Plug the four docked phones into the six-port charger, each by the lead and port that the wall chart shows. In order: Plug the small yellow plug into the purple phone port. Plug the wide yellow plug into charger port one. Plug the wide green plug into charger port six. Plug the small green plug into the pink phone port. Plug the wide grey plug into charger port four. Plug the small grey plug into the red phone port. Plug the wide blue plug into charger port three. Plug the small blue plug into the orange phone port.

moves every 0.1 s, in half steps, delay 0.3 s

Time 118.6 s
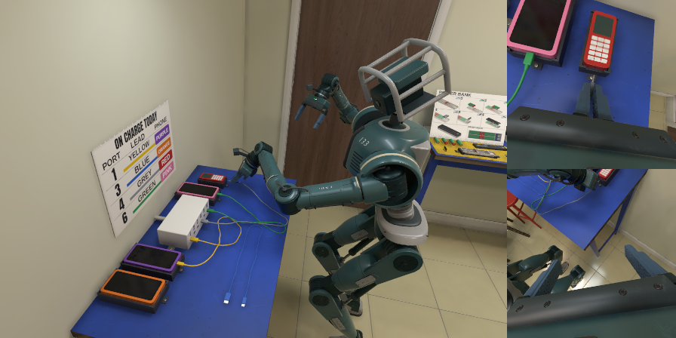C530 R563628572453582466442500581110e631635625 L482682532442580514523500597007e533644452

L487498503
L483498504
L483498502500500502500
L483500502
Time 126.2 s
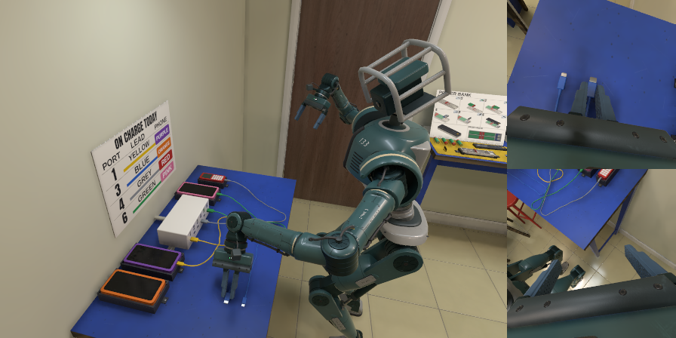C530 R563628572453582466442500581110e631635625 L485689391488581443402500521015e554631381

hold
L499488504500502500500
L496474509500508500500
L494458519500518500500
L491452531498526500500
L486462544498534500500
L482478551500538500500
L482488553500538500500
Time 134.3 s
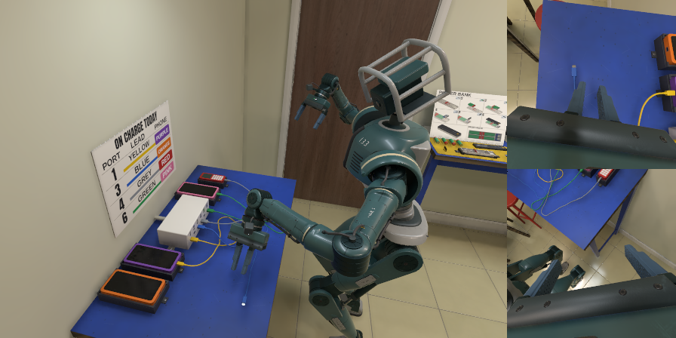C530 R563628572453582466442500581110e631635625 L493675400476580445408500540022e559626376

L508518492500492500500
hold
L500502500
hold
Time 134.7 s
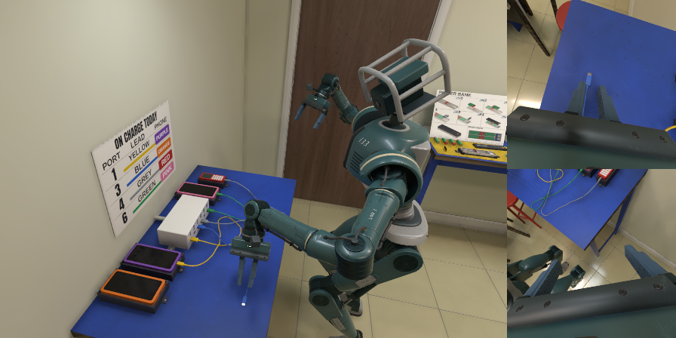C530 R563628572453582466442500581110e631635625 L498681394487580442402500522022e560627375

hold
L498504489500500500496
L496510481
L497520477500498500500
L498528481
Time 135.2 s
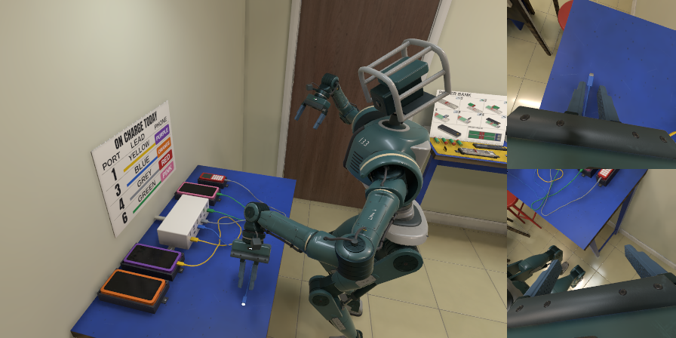C530 R563628572453582466442500581110e631635625 L498682393488580442402500520022e560628375

L498528489
L499522496
L500512500
hold
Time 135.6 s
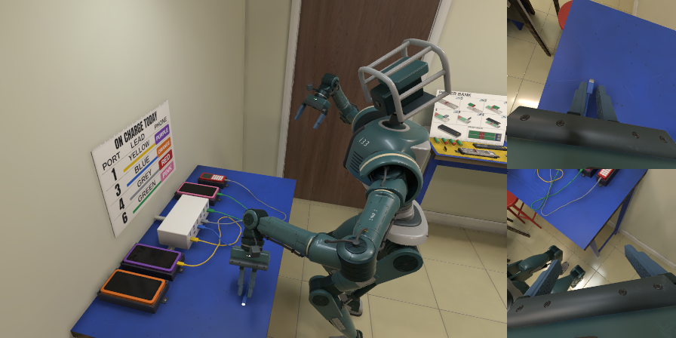C530 R563628572453582466442500581110e631635625 L497686389488580441402500519018e562628375

hold
L500504502500500498482
hold
hold
hold
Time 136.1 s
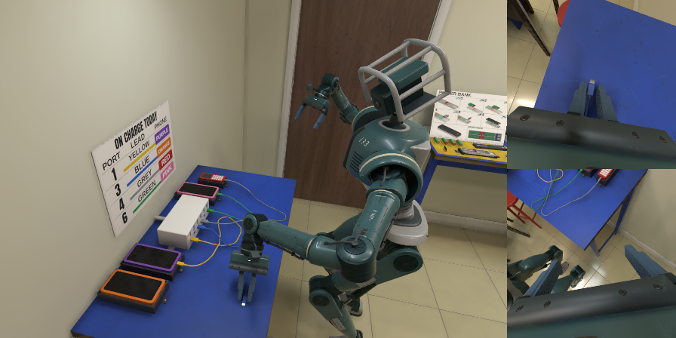C530 R563628572453582466442500581110e631635625 L497689388488580441402500519018e562629375

hold
hold
hold
hold
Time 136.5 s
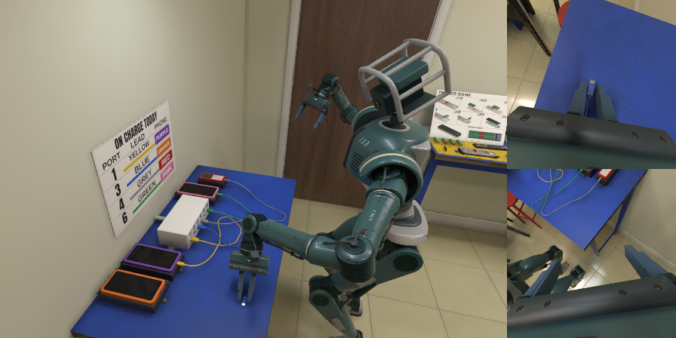C530 R563628572453582466442500581110e631635625 L497689388489580441402501519016e561629375

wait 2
L496492499500504502500
L490478500500508502500
L482458498500516500500
L476450497500524500500
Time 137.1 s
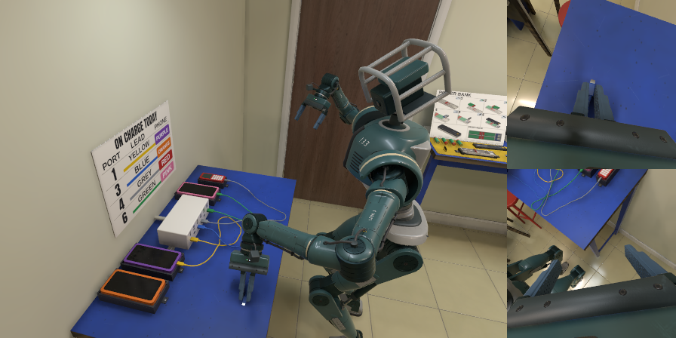C530 R563628572453582466442500581110e631635625 L497689389489580441402501520011e561629375

L468462495500530500500
L462480495500534500500
L460488495500536502500
L460490495500536502500
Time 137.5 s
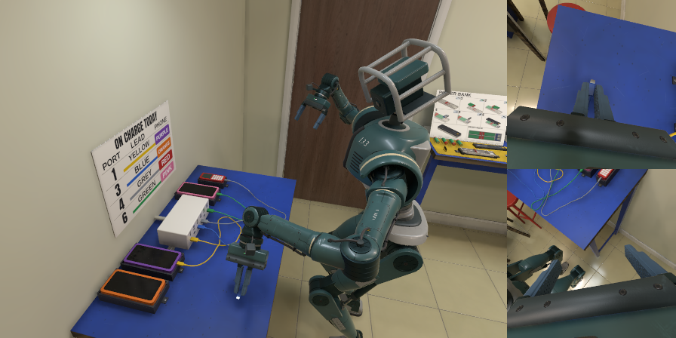C530 R563628572453582466442500581110e631635625 L493680388480580443406500533011e563627374

L460492495500536500500
L460494497500536500500
L462494497500536502500
L462494497500538502500
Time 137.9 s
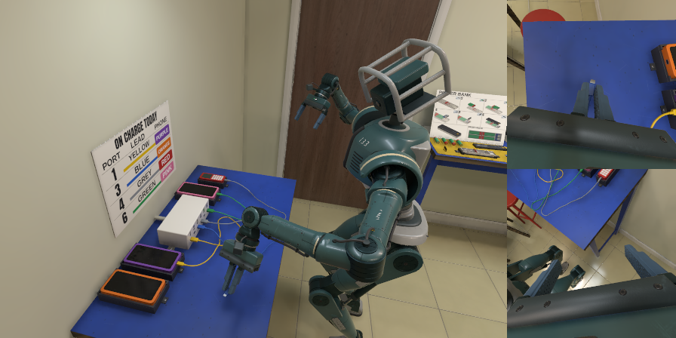C530 R563628572453582466442500581110e631635625 L484678387466580451418500557011e565625372

L462496497500538500500
L462496497502536500500
L462496497502536502500
L464498498500536502500
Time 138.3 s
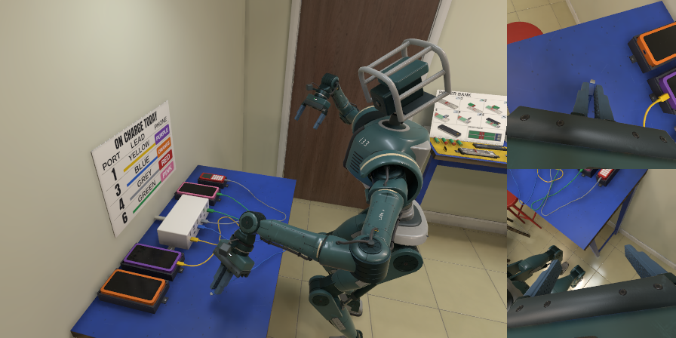C530 R563628572453582466442500581110e631635625 L476676386454580462437501578011e567624371

L464500498500536500500
L464500498500536500500
L464500498500536500500
L464500498500536502500e488496506
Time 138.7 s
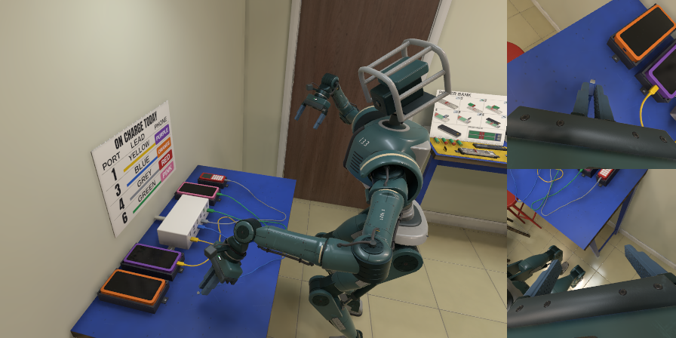C530 R563628572453582466442500581110e631635625 L467676386445580476461500592011e567624371

L463502500500536502500
L464502498500536502500
L464506498498536500500
L463508500498536500500
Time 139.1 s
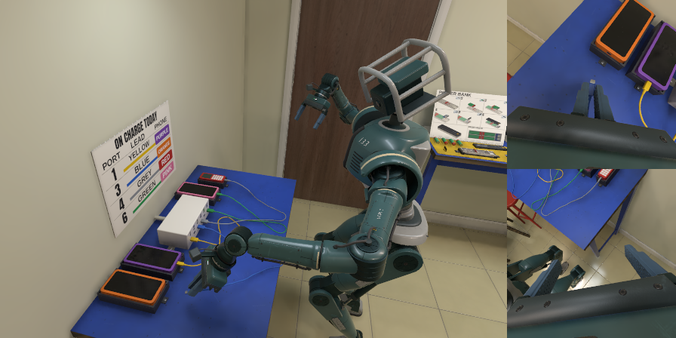C530 R563628572453582466442500581110e631635625 L459676386441580492487500599011e565624372

L460514503500530502500
L460522505500522502500
L464522506498514502500
L474518506498508500500
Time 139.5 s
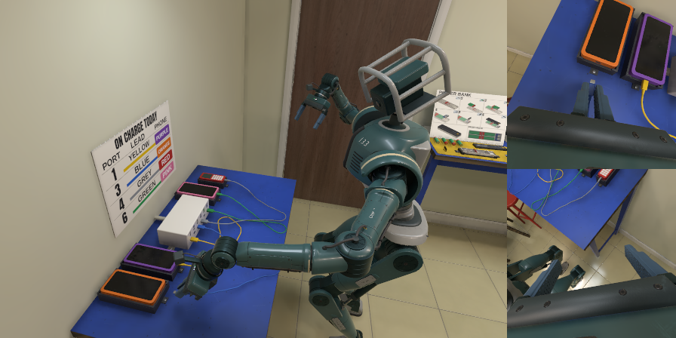C530 R563628572453582466442500581110e631635625 L451678386441580508514500599011e559626376

L487508503500504500500
hold
hold
hold
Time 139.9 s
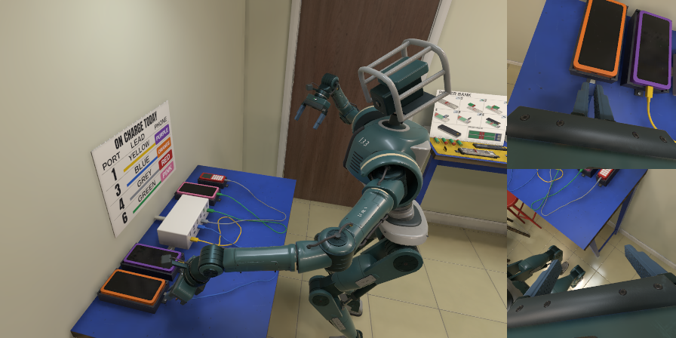C530 R563628572453582466442500581110e631635625 L444682387442580514523500597011e552629383

L495502503498500500500
L488502506
L485502505498500502500
L485500505
L485500503
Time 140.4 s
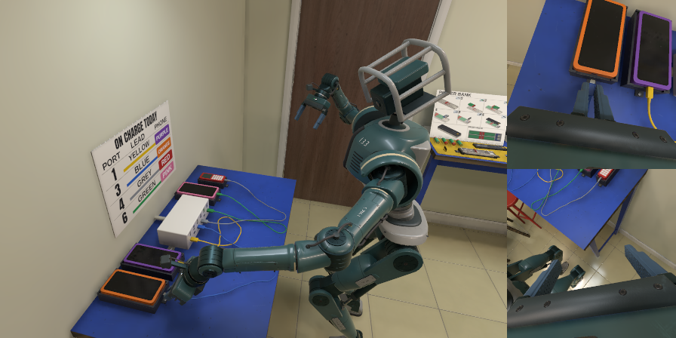C530 R563628572453582466442500581110e631635625 L444682388442580514524500597011e551630384

L485500505
L483500504
L480500506
L480500506
